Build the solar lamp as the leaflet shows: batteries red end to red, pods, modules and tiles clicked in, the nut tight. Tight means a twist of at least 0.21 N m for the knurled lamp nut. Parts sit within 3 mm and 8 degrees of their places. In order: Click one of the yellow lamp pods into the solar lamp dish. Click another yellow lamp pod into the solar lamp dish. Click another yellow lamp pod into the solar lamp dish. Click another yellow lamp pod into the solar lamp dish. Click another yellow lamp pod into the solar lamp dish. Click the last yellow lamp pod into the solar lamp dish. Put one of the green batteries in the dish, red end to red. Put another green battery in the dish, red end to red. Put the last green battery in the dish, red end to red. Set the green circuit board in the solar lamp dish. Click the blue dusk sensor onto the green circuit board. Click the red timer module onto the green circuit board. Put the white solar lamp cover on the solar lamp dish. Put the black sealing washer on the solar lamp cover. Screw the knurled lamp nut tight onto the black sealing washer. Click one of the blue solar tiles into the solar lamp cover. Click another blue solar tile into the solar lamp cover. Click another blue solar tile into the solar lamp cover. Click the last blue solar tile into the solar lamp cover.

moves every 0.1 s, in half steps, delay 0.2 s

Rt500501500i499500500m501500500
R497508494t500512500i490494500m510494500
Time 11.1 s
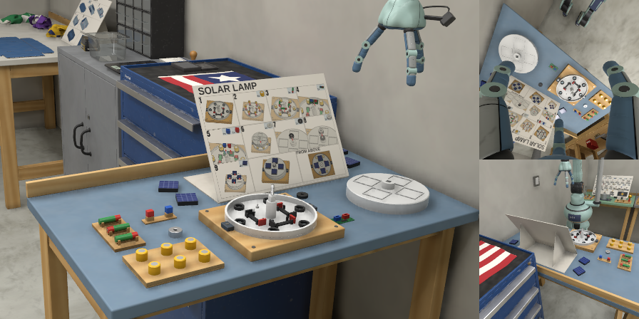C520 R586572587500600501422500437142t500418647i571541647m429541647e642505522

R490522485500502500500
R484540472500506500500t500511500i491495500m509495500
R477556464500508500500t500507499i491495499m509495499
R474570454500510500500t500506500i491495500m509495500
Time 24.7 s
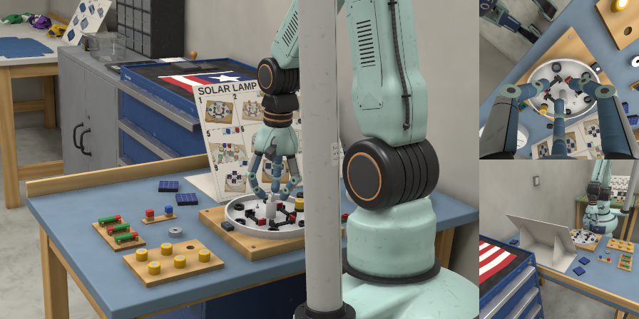C520 R523636569501600501426500568036t500474646i522513646m478513647e553507523

R420518438499526502500
R417520441499516502500
R421526448
R429532455
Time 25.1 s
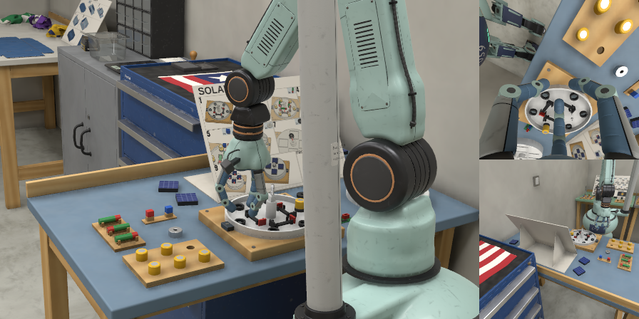C520 R507639555501600501445500583036t500474646i522513646m478513647e548508523

R446538465
R463542476
R480538486
R491528495
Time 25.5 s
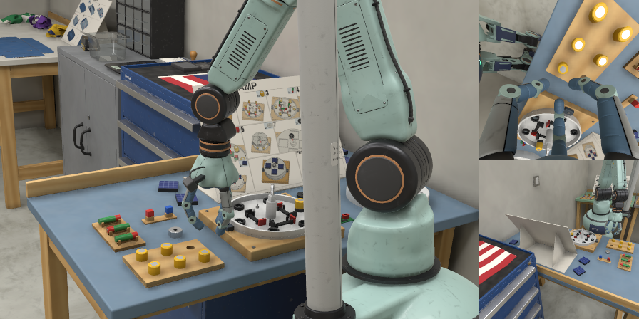C520 R493646545501600501447500585036t500474646i522513646m478513647e537512526

R497514498
hold
hold
hold
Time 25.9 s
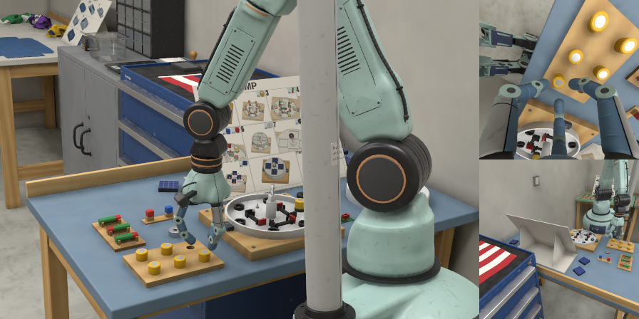C520 R490652544500600500447500585036t500474646i522513646m478513647e531515528

R501512498
R504524498
R503526499
R500524500
R500518500
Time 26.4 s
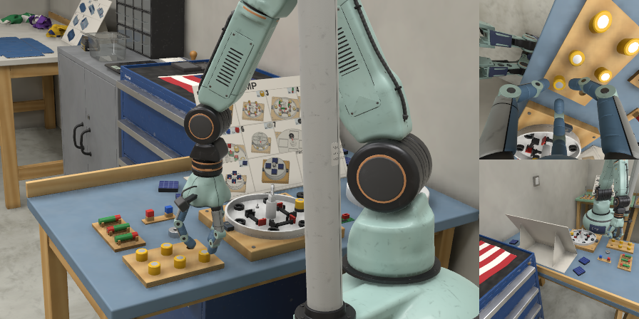C520 R490654543500600500447500585036t500474646i522513646m478513647e529516529

R501514498
hold
R500502500
hold
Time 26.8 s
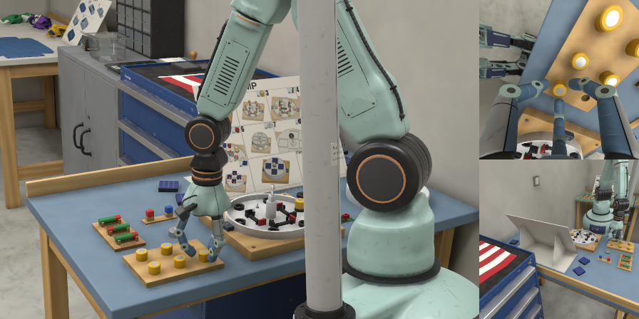C520 R490659543500600500447500585036t500474646i522513646m478513647e525518531

Rt500504500i496498500m505497500
hold
hold
Rt500504500i496498500m505497499
Rt500504501i496498501m505497500
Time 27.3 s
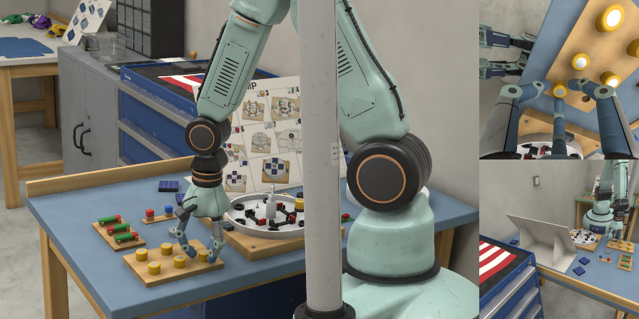C520 R490659543500600500447500585031t500477646i520512646m480511647e525518531

Rt500504500i496498500
Rt500505500i496497500m504498500
Rt500502499i497498499m503498499
Rt500506497i492495496m508495496
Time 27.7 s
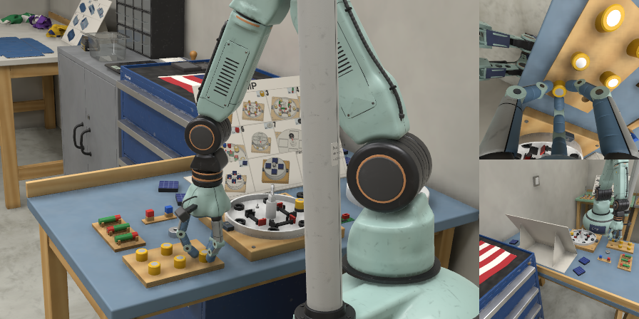C520 R490659543500600500447500585022t500481647i517510647m485509647e525518531

Rt500510495i487492492m513493492
R500492500t500511495i485492492m514492492
R500476500
R503460511500498500500i487492493
R510452531500494500500
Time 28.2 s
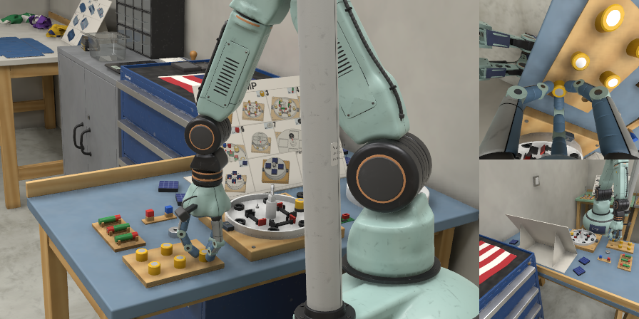C520 R490658543500600500447500585019t500482646i515509646m486508646e526518530

R517452558500486500500
R525464581500478500500
R530476596498474499500
R532486601500472500500
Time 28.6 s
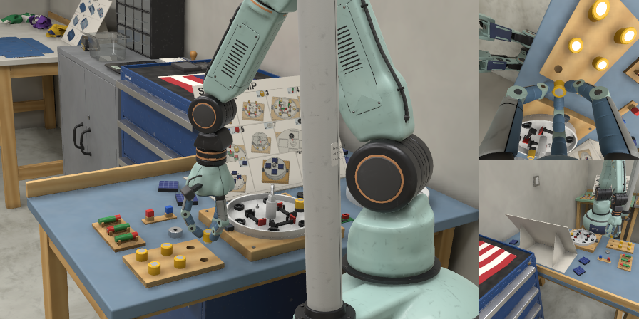C520 R491650548500600500444499583018t500482646i515509646m486508646e534513529

R532492601500470500500
R533494600501468498500
R531496599503470499500
R529500590503474499500
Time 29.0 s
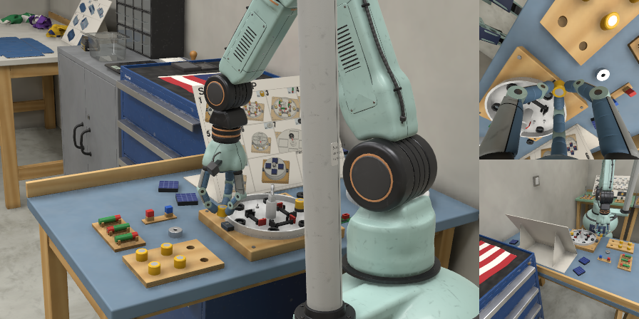C520 R499645571499600499427500568018t500482646i515509646m486508646e538514535

R525504577503480499500
R521510563501484498500
R515514546501490498500
R508516530502494501500
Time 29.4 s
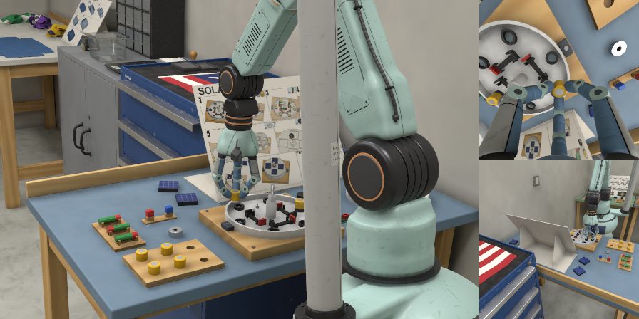C520 R505644590499600500415500552018t500482646i515509646m486508646e538517543

R504512516
hold
R500502500501500498500
hold
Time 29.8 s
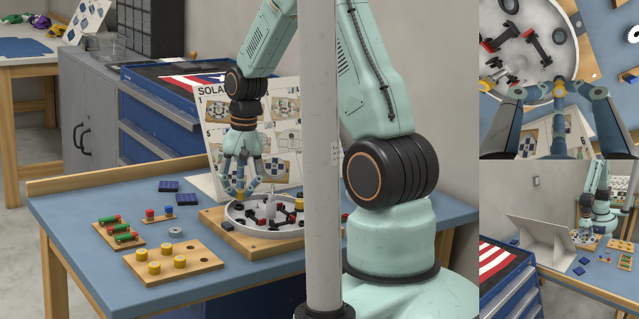C520 R507647598499600500412500547018t500482646i515509646m486508646e538521548

hold
R499506502
R498514503
R498516503
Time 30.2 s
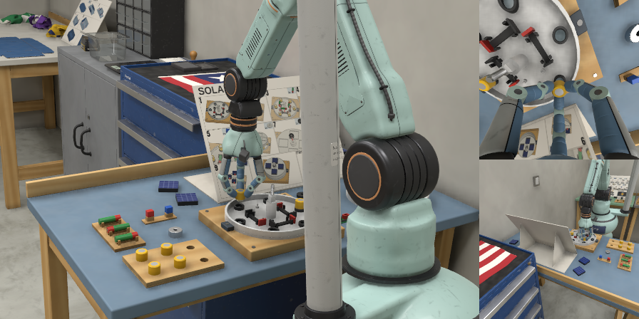C520 R508647598500600500412500547018t500482646i515509646m486508646e537521548

R499514502
R500514500
R500514500
R500516500
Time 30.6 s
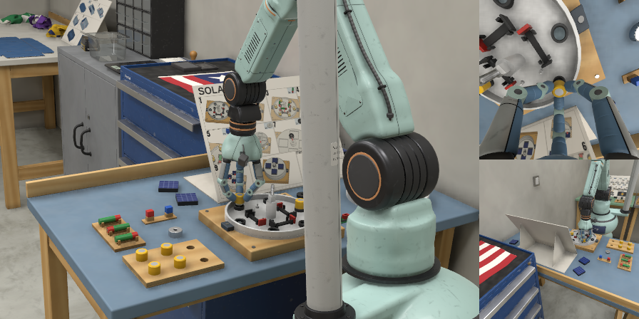C520 R507650598500600500412500547018t500482646i515509646m486508646e536522550

R500518500
R500520500
R500520500
R500516500
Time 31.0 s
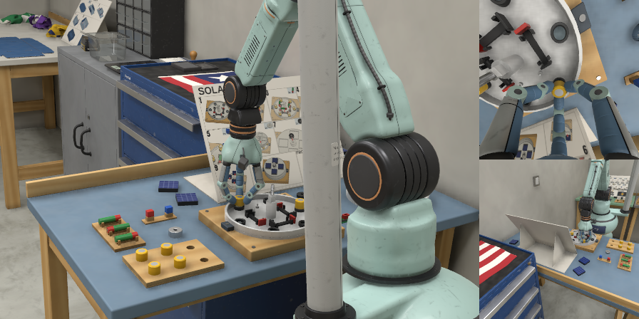C520 R507652598500600500412500547018t500482646i515509646m486507646e536523551

hold
hold
R500506500t500505498i493496497m506496497
R500498500t500501500i499500500m500500501
R500498500t500498500i502501500m498501500
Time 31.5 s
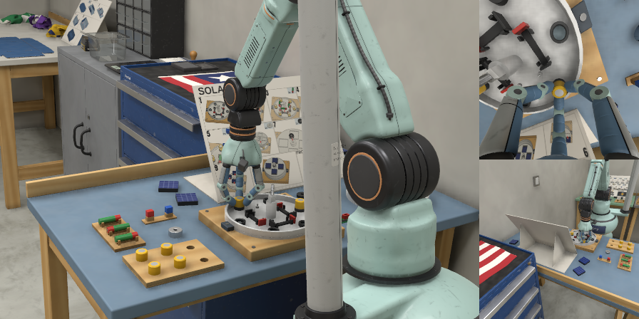C520 R507653599500600500412500547018t500482646i515509646m487507645e535524552

R500496500t500496500i503502500m497502500
R498484499t500496499i503502499m497502499
R491472495t500501500i499500500m501500500
R472472477t500497500i503502500m495503500
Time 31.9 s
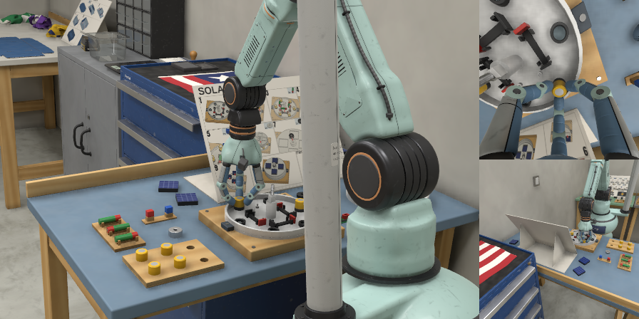C520 R507652598500600500412500547023t500480646i518510646m484509646e536523551

R447482460t500497501i503502501m495503501
R430496446500498500500t500495500
R425506438500494500500m497502500
R431508435499482502500i502500500m498501500
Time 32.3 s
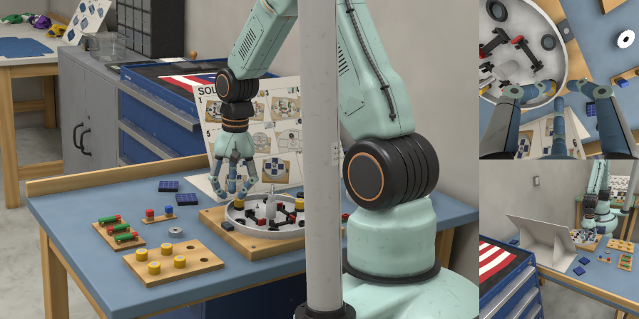C520 R501647594500600500412500547030t500477646i520512646m481511646e535521547

R442508437499470502500i501500500
R455508442499464502500
R464508447500464500500
R469506450498464499500
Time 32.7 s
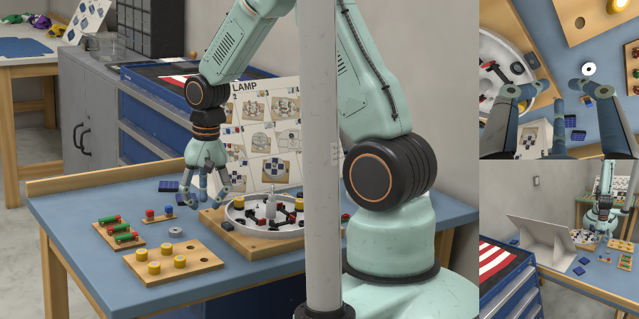C520 R486648580500600500407500535035t500474646i522513646m478513646e529521542

R470506448497464501500
R472506449499464502500
R474506448500464500500
R476506449500466500500
